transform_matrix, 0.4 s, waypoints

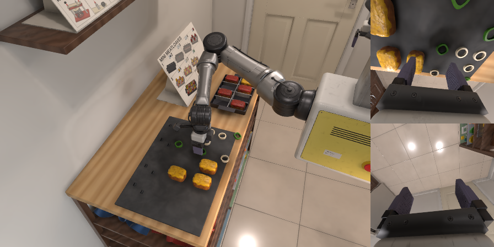R 598 5 300, 0 0 -100, 0 100 0, 94. L -116 505 101, 1 0 -100, 100 10 1, 68. Base. Camera -783 178 992, 60 36 -72, 47 -88 -5
right matrix: -1.000 0.000 -0.001 0.598 0.000 1.000 0.001 0.005 0.001 0.001 -1.000 0.300; gripper: 0.094
left matrix: -0.099 0.995 0.007 -0.116 0.995 0.099 0.005 0.505 0.004 0.007 -1.000 0.101; gripper: 0.068
base: 0.000 0.000 0.000

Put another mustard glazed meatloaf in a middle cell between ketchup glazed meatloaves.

right matrix: -1.000 0.000 -0.001 0.598 0.000 1.000 0.000 0.005 0.001 0.000 -1.000 0.300
left matrix: -0.100 0.995 0.004 -0.227 0.995 0.100 0.004 0.448 0.003 0.004 -1.000 0.084
